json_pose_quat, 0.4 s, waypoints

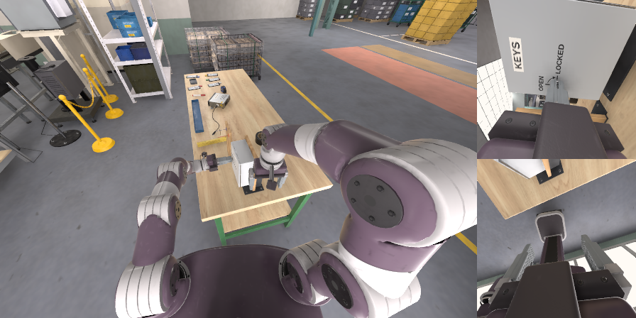R 327 -125 333, 0 0 -100, 0 -100 0, 94. L 610 2 160, 20 -98 0, 7 2 -100, 2. Camera 21 -5 828, 66 -5 -75, -7 -100 0
{"right": {"position": [0.327, -0.125, 0.333], "rotation": [0.000, 1.000, 0.000, -0.001], "gripper": 0.094}, "left": {"position": [0.610, 0.002, 0.160], "rotation": [0.098, -0.046, 0.706, -0.700], "gripper": 0.002}}

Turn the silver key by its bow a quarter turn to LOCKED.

{"right": {"position": [0.327, -0.126, 0.333], "rotation": [0.000, 1.000, 0.000, 0.000]}, "left": {"position": [0.611, 0.001, 0.161], "rotation": [0.100, -0.050, 0.705, -0.700], "gripper": 0.032}}
